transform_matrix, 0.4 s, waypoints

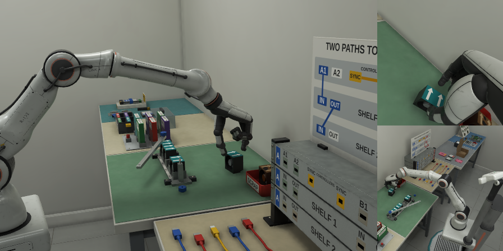R 834 -75 83, 4 0 -100, 100 -2 4, 36, tips 21 27 177, 21 106 178, 9 62 105, -14 58 94, -30 55 85. Base. Camera 120 -1239 530, 41 88 -25, 90 -43 -4
matrix: 0.017 0.999 0.043 0.834 1.000 -0.017 0.001 -0.075 0.001 0.043 -0.999 0.083; gripper: 0.036; thumb: 0.021 0.027 0.177; index: 0.021 0.106 0.178; middle: 0.009 0.062 0.105; ring: -0.014 0.058 0.094; little: -0.030 0.055 0.085
base: 0.000 0.000 0.000

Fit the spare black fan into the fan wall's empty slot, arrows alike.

matrix: 0.020 0.999 0.042 0.834 1.000 -0.020 0.001 -0.075 0.002 0.042 -0.999 0.060; thumb: 0.022 0.026 0.177; little: -0.030 0.056 0.084
